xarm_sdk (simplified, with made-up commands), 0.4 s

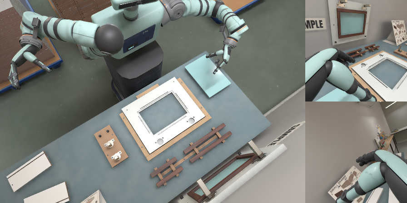R 245 -449 492, 97 6 -22, 9 -98 17, 81, tips 13 -10 103, 18 89 104, 3 90 105. L 427 235 202, -21 -73 -65, -95 32 -5, 60, tips 13 10 103, 13 -87 104, 5 -37 63. Base. Camera 681 -288 1027, -29 19 -94, 55 83 0
right.set_servo_cartesian([244.6, -448.6, 492.4, 141.4, -73.8, 43.0])
right.set_gripper_position(850)
right.move_thumb(12.6, -10.3, 103.3)
right.move_index(17.8, 89.0, 104.3)
right.move_middle(3.4, 89.6, 105.3)
left.set_servo_cartesian([427.4, 234.5, 202.5, -175.3, -49.6, -112.2])
left.set_gripper_position(631)
left.move_thumb(12.7, 10.5, 103.3)
left.move_index(12.6, -87.3, 104.4)
left.move_middle(5.0, -36.6, 62.6)
base.move(0.0, 0.0, 0.0)

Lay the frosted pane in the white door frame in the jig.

right.set_servo_cartesian([244.4, -448.6, 492.4, 141.4, -73.9, 42.9])
left.set_servo_cartesian([358.7, 290.4, 139.5, -175.3, -44.6, -114.5])
left.set_gripper_position(633)
left.move_thumb(12.7, 10.2, 103.3)
left.move_index(12.5, -89.0, 104.3)
left.move_middle(4.9, -36.5, 62.6)
base.move(-0.1, -0.2, 0.0)
